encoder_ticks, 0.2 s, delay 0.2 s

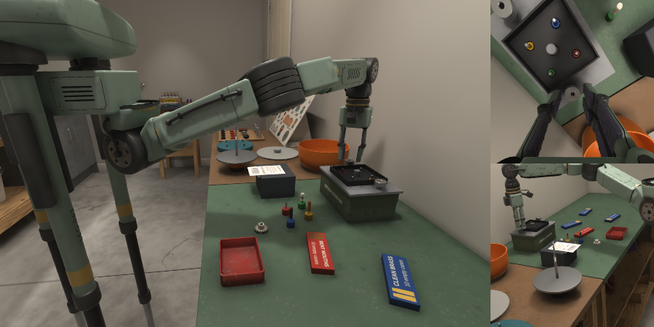R joints 27 113 -97 69 -66 92 168, 830 93 133, 0 0 -100, -80 59 0, 38. Torso joints 617. Base. Camera 431 -610 382, 9 93 -35, 99 -10 -2
2354,3331,949,2834,1292,3100,3957,38,617,0,0,2048

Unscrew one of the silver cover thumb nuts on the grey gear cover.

2355,3328,947,2838,1290,3095,3957,0,617,0,0,2048
